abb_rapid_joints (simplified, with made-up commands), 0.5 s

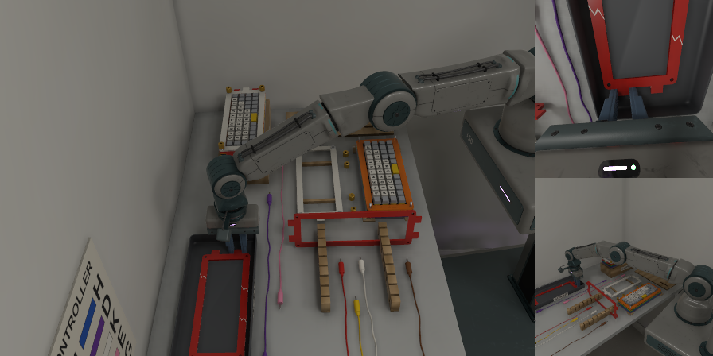R joints -8 80 3 32 -3 68 108, 772 108 16, 0 -1 -100, 99 -15 0, 18. Torso joints 552. Base. Camera 739 930 980, -4 -73 -68, -99 12 -7
MoveAbsJ [-8.1,79.7,2.7,31.9,-3.4,68.3,108.4], v10, fine, tool0;
g_MoveTo 18.4;
Set_torso [552.5];
Set_base [0.0,0.0,0.0];

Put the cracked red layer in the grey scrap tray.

MoveAbsJ [-8.1,76.5,2.9,33.8,-3.8,69.9,105.0], v30, fine, tool0;
g_MoveTo 30.8;
